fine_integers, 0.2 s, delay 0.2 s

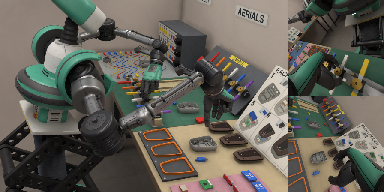R 398 -497 173, 0 0 -100, 91 41 0, 50, tips 15 14 125, 24 79 125, 7 80 125, -10 41 66, -21 40 59. L 406 -61 75, 0 1 -100, 75 66 1, 33, tips 15 -22 124, 24 -71 125, 6 -71 125, -10 -40 61, -21 -39 55. Base. Camera -244 -1181 670, 45 79 -42, 88 -48 4
39828,-49700,17315,-17042,-26347,23,5022,1461,1425,12459,2356,7912,12535,661,7980,12543,-1034,4057,6558,-2114,3951,5916,40558,-6059,7463,-12876,-28602,-126,3323,1531,-2248,12405,2415,-7083,12505,630,-7060,12478,-978,-4022,6111,-2142,-3896,5539,0,0,0

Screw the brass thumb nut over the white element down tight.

39826,-49713,17325,-17045,-26351,35,5037,1478,1478,12476,2360,7907,12538,664,7972,12545,-1038,4059,6509,-2144,3952,5849,40492,-5963,7502,102,-31386,25,3375,1508,-2208,12403,2413,-7093,12503,628,-7113,12460,-978,-4022,6311,-2142,-3896,5739,-2,14,-1
